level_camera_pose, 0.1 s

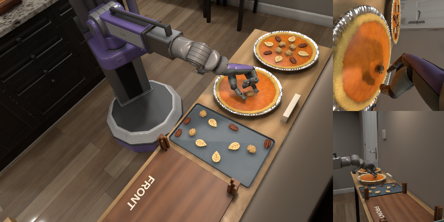R 190 639 509, 37 67 -65, 87 0 50, 19, tips 16 21 123, 16 74 123, 6 36 84, -9 31 76, -18 32 68. Base. Camera 1543, -14 80 58, 99 17 0
R548660377537567435587500550019t500500500i500500500m500500500r500500500l500500500 B500500500

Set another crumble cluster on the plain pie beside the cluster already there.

R545659365538566435587500550019t499500500i500499500m500501502l500501503
